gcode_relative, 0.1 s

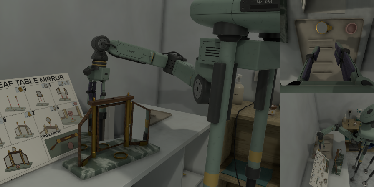R 681 186 136, -4 8 -100, 96 26 -2, 46. Base. Camera -332 839 428, 73 -65 -21, -66 -75 5

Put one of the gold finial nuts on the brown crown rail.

G91 G1 X18.4 Y-5.5 Z-13.9 A-1.0 B-0.3 C0.3 S46.4
